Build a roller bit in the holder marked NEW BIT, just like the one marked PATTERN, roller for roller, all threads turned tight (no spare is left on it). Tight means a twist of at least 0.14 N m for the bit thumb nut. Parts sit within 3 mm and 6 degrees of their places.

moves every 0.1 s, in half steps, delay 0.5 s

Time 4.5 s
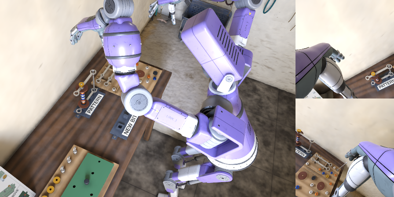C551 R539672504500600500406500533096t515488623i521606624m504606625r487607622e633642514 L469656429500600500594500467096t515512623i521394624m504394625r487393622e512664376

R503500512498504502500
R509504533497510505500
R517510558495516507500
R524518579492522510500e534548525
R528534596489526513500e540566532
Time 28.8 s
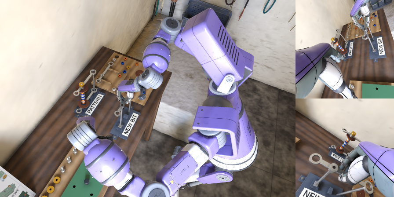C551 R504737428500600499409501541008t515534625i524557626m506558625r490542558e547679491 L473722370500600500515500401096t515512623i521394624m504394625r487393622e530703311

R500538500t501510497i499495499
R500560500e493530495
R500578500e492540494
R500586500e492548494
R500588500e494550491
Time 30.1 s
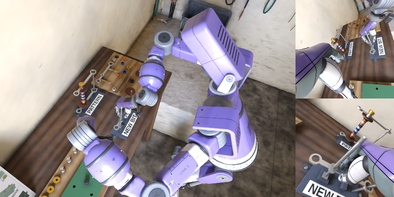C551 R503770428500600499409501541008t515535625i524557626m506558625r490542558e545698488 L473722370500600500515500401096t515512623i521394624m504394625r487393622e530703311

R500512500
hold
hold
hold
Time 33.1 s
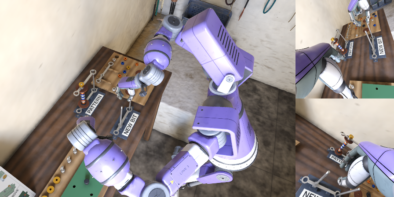C551 R504731428500600498409501541024t514527625i524567626m506565625r490540566e548676491 L473722370500600500515500401096t515512623i521394624m504394625r487393622e530703311

hold
Rm500500495
R498500502t500508501i500497501
R502500518498500500500t500514502i500492502m500501498
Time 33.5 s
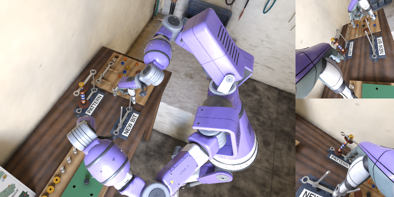C551 R504731428500600498409501541065t515492624i518603625m506542582r490540566e548676491 L473722370500600500515500401096t515512623i521394624m504394625r487393622e530703311

R507500539496500501500t500517501i500489501
R510500563495500503500t500513500i500487500
R513500585493498504500t500512500i500488500e555508582
R517500595493498504500i500487500e572508593
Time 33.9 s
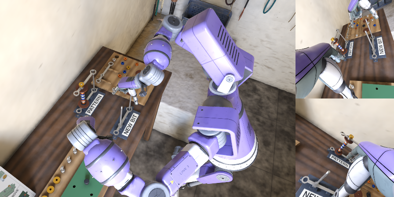C551 R503731428500600498409501541069t515490623i515605624m506543575r490540566e548676491 L473722370500600500515500401096t515512623i521394624m504394625r487393622e530703311

R518502600491500504500i500497500e584512592
R516512601489500505500t500508499i500496500m500500498r500500499
R515528595489498505500t500501500i500497500m500501500r500499500
R514546583489498505500t500502500i500495500m500500501r500500501
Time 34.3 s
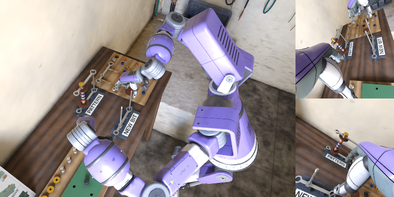C551 R505731441498600494409501540043t515509624i515589625m506543574r490540566e556677504 L473722370500600500515500401096t515512623i521394624m504394625r487393622e530703311

R512566573487498505500t500498500i500499500m500500501r500500501
R509580559487498505500t500505500i500495500m500500499r500501499e569548534
R507590552487498505500t500501500i500498500m500500499r500500499e561546525
R508592545487498507500t500503500i500497500e555544518
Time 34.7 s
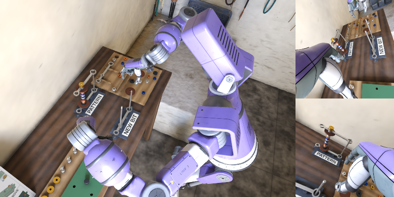C551 R509734462495599486408500539032t515516624i515582625m506544573r490540566e576683523 L473722370500600500515500401096t515512623i521394624m504394625r487393622e530703310

R508590543487500507500t500498500i499500500m500500501
R507588541487500505500
R506580538489500505500
R505560530493500504500
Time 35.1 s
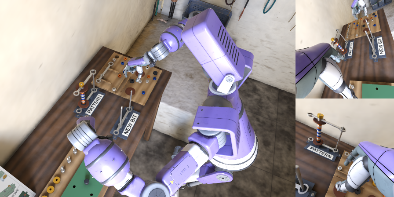C551 R511750476491597477407501538028t515518624i515577625m506544574r490541566e591693531 L473722370500600500515500401096t515512623i521394624m504394625r487393622e530703311

R504538520495498503500
R502518510
hold
hold
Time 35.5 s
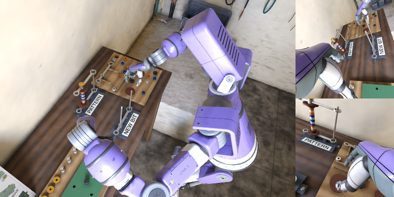C551 R513769484488594468407501537029t515516624i515577625m506544574r490540566e601702533 L473722370500600500515500401096t515512623i521394624m504394625r487393622e530703311

hold
hold
R495510487
R490520475
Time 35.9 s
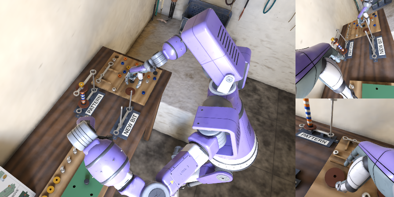C551 R513774487487593465407500536030t515516624i515577625m506544574r490540566e603704533 L473722370500600500515500401096t515512623i521394624m504394625r487393622e530703311

R490526475
R495526485e482512494
R498520492
R500510498
R500504500
hold
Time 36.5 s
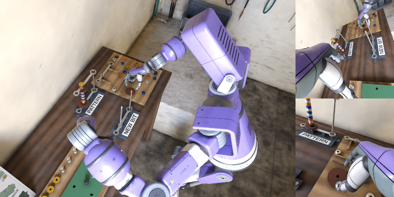C551 R512777484487593465407500536030t515516624i514577625m506544574r490540566e599707532 L473722370500600500515500401096t515512623i521394624m504394625r487393622e530703311

hold
Rt500503500i501497500
Rt500505500i501495500
Ri500495500
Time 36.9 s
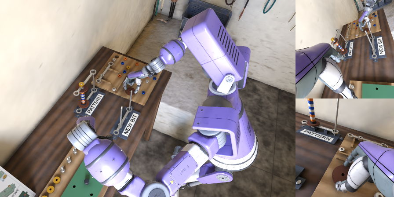C551 R511781482487593465407500536030t515516624i515577625m506544574r490540566e598708531 L473722370500600500515500401096t515512623i521394624m504394625r487393622e530703311

Rt500504500i500495500
Rt500504500i500495500
Rt500502500i500497500
Rt500506499i501493499m500500498r500500499
Rt500508498i501491498m500500497r500500497
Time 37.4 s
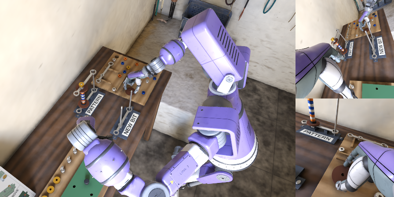C551 R511781482487593465407500536024t515520624i515573625m506544574r490540566e597708531 L473722370500600500515500401096t515512623i521394624m504394625r487393622e530703311

R500498500m500500497
R500482500t500507499i500493499m500500497r500500497
R500462498t500505499i500496499m500500497r500500497
R495438489m500500497
R493422477m500500497r500501498
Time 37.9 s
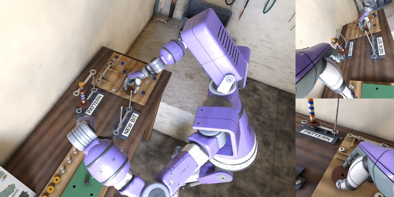C551 R511781482487593465407500536024t515520624i515573626m506544573r490540564e598708531 L473722370500600500515500401096t515512623i521394624m504394625r487393622e530703311

R491410469500500500500t500504500m500500499e486462501
R490410465e479458499
R488406464e477458497
R487408462e474460495
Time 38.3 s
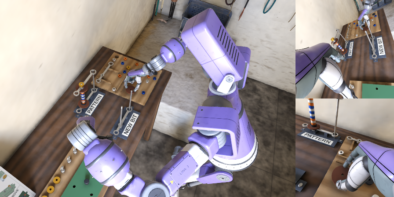C551 R511773481486593465407500536024t515519624i515573625m506544569r490540560e598705532 L473722370500600500515500401096t515512623i521394624m504394625r487393622e530703311

R490414455e467464491
R490418447e460464486
R489432431e443466476
R490452418e431468464
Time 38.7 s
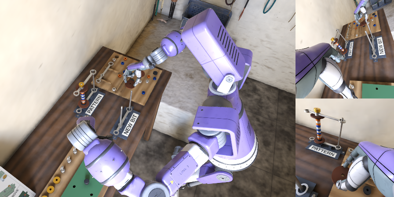C551 R509753474486593465407500537024t515519625i515572625m506544568r490541559e594696532 L473722370500600500515500401096t515512623i521394624m504394625r487393622e530703311

R491470406
R492488401
R494498401
R493502405e424494435
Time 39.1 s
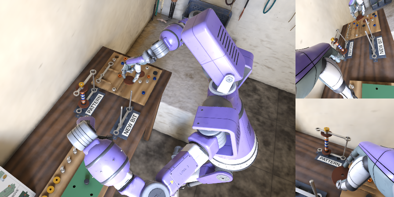C551 R507735462486593465407500536024t515519625i515572625m506544568r490541559e585689528 L473722370500600500515500401096t515512623i521394624m504394625r487393622e530703311

R489506412t500506499i500495499m500500499e432496433
R485510423t501507499i501494499e443502437
R487510441t501506499m500500498r500501499e458506448
R488508464t500504499i500496499m500500499e474506465
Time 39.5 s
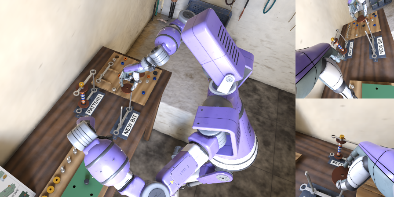C551 R505732441487593465407500537024t515519625i515572625m506544568r490541559e567686517 L473722370500600500515500401096t515512623i521394624m504394625r487393622e530703311

R494504481m500500501r500500501e488500482
hold
Ri501496500
hold
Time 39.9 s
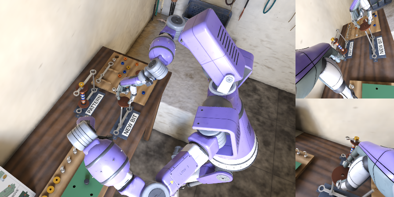C551 R502733424487593466407500537024t515519625i515573625m506544566r490542559e554685504 L473722370500600500515500401096t515512623i521394624m504394625r487393622e530703311

hold
R498500500
R496502501
R496504501
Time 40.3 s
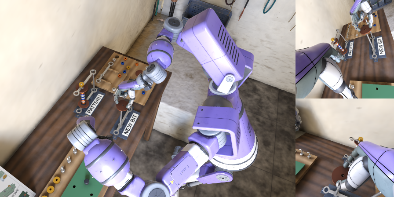C551 R501734422486593465407500536024t515519624i515573625m506544567r490542560e553685502 L473722370500600500515500401096t515512623i521394624m504394625r487393622e530703311

R498506500
R500508500
R500510500
hold
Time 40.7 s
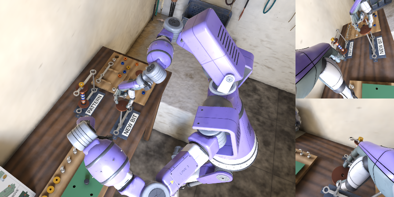C551 R501734422486593465407500536024t515519624i515573626m506544567r490542560e553686502 L473722370500600500515500401096t515512623i521394624m504394625r487393622e530703311

R500502500
hold
hold
R500518500
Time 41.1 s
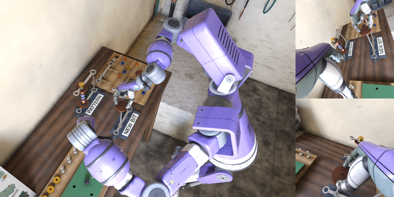C551 R501736422486593465407500536024t515519624i515573626m506544567r490542560e553687502 L473722370500600500515500401096t515512623i521394624m504394625r487393622e530703311

R500540500
R500564500
R498582500e497546497
R500596500e499554494
R500596500e501558494
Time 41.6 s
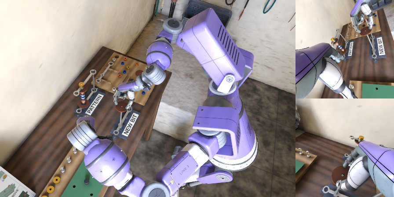C551 R501737422486593465407500536024t515519624i515572626m506544567r490542560e553688502 L473722370500600500515500401096t515512623i521394624m504394625r487393622e530703311

R500594500e502558491
R500586500e502554491
R500566500e504540491
R500544500e503528493
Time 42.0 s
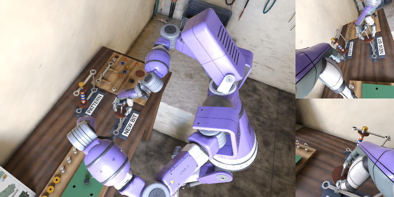C551 R500754422487593465407500536024t515519624i515572626m506544567r490542560e552698501 L473722370500600500515500401096t515512623i521394624m504394625r487393622e530703311

R500520500e502512498
hold
hold
hold
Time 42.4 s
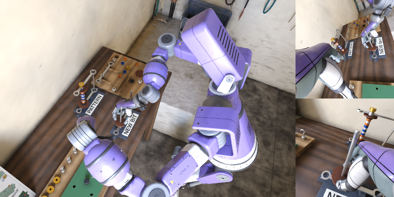C551 R500773422486593465407500536024t515519624i515572626m506544567r490542560e553709499 L473722370500600500515500401096t515512623i521394624m504394625r487393622e530703311

Ri500497499m500500501
Rt500501501i499502501
Rt500493502i499514502m500500502r500499501
R500500500t500480501i500523501m500500504r500499503
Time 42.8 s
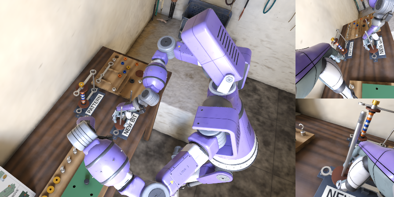C551 R501775422486593465407500536024t515519624i515572626m506544567r490542560e553711499 L473722370500600500515500401096t515512623i521394624m504394625r487393622e530703311

Rt501475499i501528497m500500505r500499505
Rt501477497i501519496m500500504r500500505
Rt500486497r500500503
Rm500500501
hold
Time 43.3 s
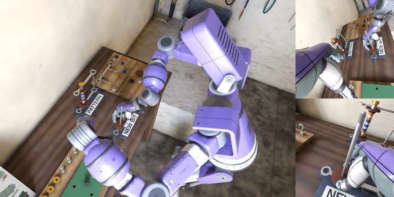C551 R501775422486593465407500536033t515515626i514582627m506544569r490541561e553711499 L473722370500600500515500401096t515512623i521394624m504394625r487393622e530703311

hold
hold
hold
R500480500t500508502i500491502
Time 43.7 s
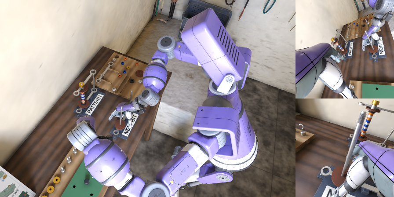C551 R501775422486593465407500536070t515489623i515605624m506544574r490540566e553711499 L473722370500600500515500401096t515512623i521394624m504394625r487393622e530703311

R500456500t500514502i500485502
R500430500t500515500i499484496e496456509
R500412500t500512495i500488491e496442509
R500400500t500510489i501489484e498436509
R500394500t501511484i502489487e499434506
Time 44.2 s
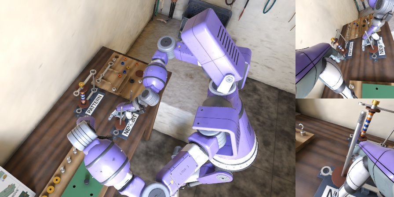C551 R501774422486593465407500536069t515490623i515603624m506544574r490540566e553710499 L473722370500600500515500401096t515512623i521394624m504394625r487393622e530703311

R500396500t501509487i501491492e501436506
R503398505t500506493i500497498e508438508
R516428533i500498500e528454535
R531456565t500503499e550474560
